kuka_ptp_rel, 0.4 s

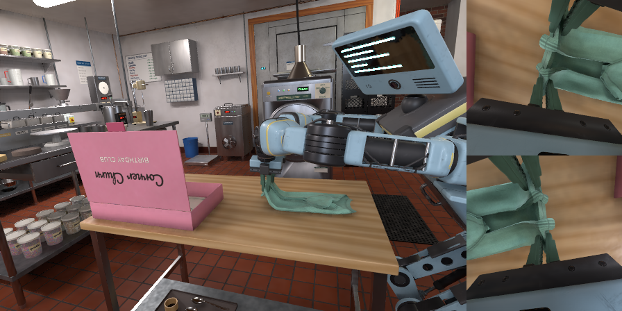R joints 131 15 -91 71 96 -83 -37, 627 -43 78, 7 15 -99, 100 5 7, 8. L joints 137 18 -101 76 102 -76 -31, 622 58 79, 9 -14 -99, -100 -6 -8, 7. Torso joints 258. Base. Camera 406 950 436, 34 -91 -24, -94 -34 -7

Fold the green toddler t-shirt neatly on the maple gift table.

R: PTP_REL {A1 2.37, A2 3.42, A3 1.15, A4 9.04, A5 -0.76, A6 -0.67, A7 5.77}
R: GRIP(7.4)
L: PTP_REL {A1 4.00, A2 2.65, A3 -0.19, A4 8.23, A5 -0.11, A6 0.45, A7 5.42}
L: GRIP(7.6)
SET_torso({t1 0.9})
